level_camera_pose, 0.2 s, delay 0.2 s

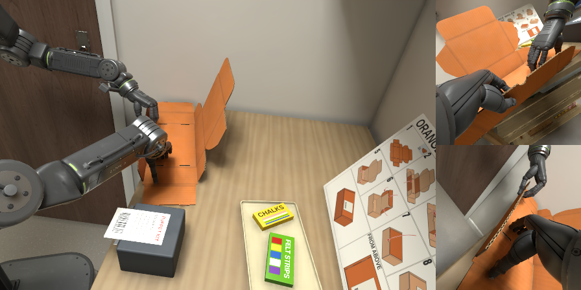R -127 578 641, 12 99 0, -9 1 100, 81, tips 13 -10 103, 17 89 104, 2 91 105, -11 90 102, -24 88 85. L -179 551 805, 14 92 -37, -97 21 15, 0, tips 14 -33 104, 18 -44 105, 3 -41 105, -11 -39 102, -22 -40 91. Base. Camera 1442, 4 60 80, 100 -7 0
R468644410512599500491501600081t500500500i500500500m500500500r500500500l500500500 L455638451514592463403521515000t500500500i500500500m500500500r500500500l500500500 B500500500

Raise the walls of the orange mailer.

R464645408510600499483503599080t500501501m501498501 L455638451514592463403521516000t498475487i498515493m502508495r501502499
